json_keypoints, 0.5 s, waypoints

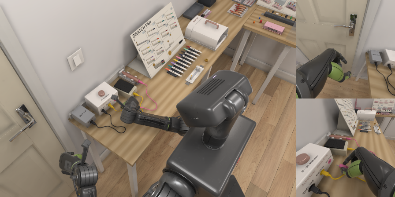R 531 -159 47, 60 -2 -80, -2 -100 1, 2, tips 17 33 124, 16 56 126, 7 45 63, -11 43 56, -22 42 51. L 460 220 185, 28 -53 -80, -88 -48 0, 17, tips 15 -24 124, 15 -70 125, 6 -43 74, -10 -40 66, -22 -39 60. Base. Camera -10 389 1119, 34 -49 -80, -81 -58 1
{"right": {"points": [459.6, -156.8, 143.3, 531.6, -147.9, 47.2, 531.1, -169.8, 47.3], "thumb": [16.6, 33.5, 124.5], "index": [16.0, 56.2, 125.6], "middle": [6.5, 44.5, 63.2], "ring": [-10.5, 42.5, 56.2], "little": [-22.0, 41.7, 51.4]}, "left": {"points": [425.7, 283.7, 280.8, 443.5, 211.5, 184.9, 476.1, 229.3, 184.8], "thumb": [14.9, -24.2, 124.1], "index": [15.2, -69.5, 125.0], "middle": [6.1, -43.4, 74.2], "ring": [-10.1, -40.0, 66.0], "little": [-21.6, -39.2, 59.8]}, "base": [0.0, 0.0, 0.000]}

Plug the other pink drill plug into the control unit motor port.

{"right": {"points": [487.5, -149.4, 134.4, 560.4, -151.7, 38.5, 556.9, -172.0, 38.6], "thumb": [16.7, 41.3, 122.4], "index": [17.1, 48.6, 123.2], "middle": [6.5, 44.6, 63.2], "ring": [-10.7, 42.8, 55.9], "little": [-21.3, 41.2, 51.2]}, "left": {"points": [425.8, 283.2, 280.9, 443.7, 211.2, 184.9, 476.1, 228.8, 184.8], "thumb": [14.7, -24.1, 124.1], "index": [15.0, -68.3, 124.9], "middle": [6.3, -43.5, 74.1], "ring": [-10.2, -40.7, 65.3], "little": [-21.5, -39.3, 59.5]}}
